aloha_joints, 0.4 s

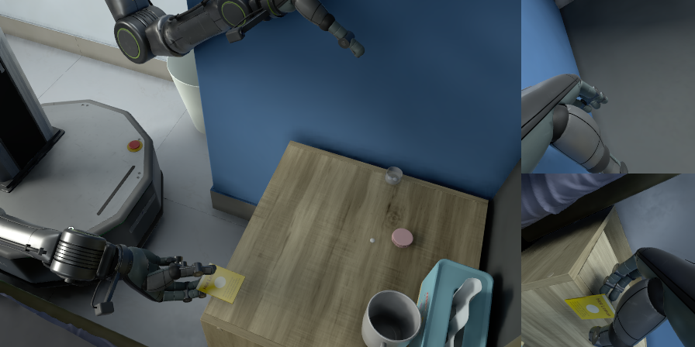R joints 5 9 92 35 -59 145, 647 -234 -1, 84 52 -13, -13 -4 -99, 49, tips 18 13 148, 28 79 149, 7 80 149, -12 48 79, -26 47 71. L joints 32 -10 97 -13 -13 6, 817 64 449, 97 -16 -20, -21 0 -98, 114, tips 18 13 147, 25 -124 148, 5 -125 149, -15 -125 145, -33 -123 122. Torso joints 519. Camera 898 -552 842, -24 56 -79, 92 38 0
[0.562, -0.179, 1.701, -0.222, -0.218, 0.111, 1.00, 0.018, 0.013, 0.147, 0.025, -0.124, 0.148, 0.005, -0.125, 0.149, -0.015, -0.125, 0.145, -0.033, -0.123, 0.122, 0.085, 0.160, 1.611, 0.618, -1.026, 2.534, 0.43, 0.018, 0.013, 0.148, 0.028, 0.079, 0.149, 0.007, 0.080, 0.149, -0.012, 0.048, 0.079, -0.026, 0.047, 0.071, 0.519]

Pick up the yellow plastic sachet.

[0.562, -0.180, 1.701, -0.224, -0.218, 0.113, 1.00, 0.018, 0.013, 0.147, 0.025, -0.124, 0.148, 0.005, -0.124, 0.149, -0.015, -0.125, 0.145, -0.033, -0.123, 0.122, 0.065, 0.157, 1.594, 0.678, -0.941, 2.481, 0.36, 0.018, 0.013, 0.148, 0.028, 0.070, 0.149, 0.007, 0.072, 0.149, -0.012, 0.048, 0.078, -0.026, 0.047, 0.071, 0.519]
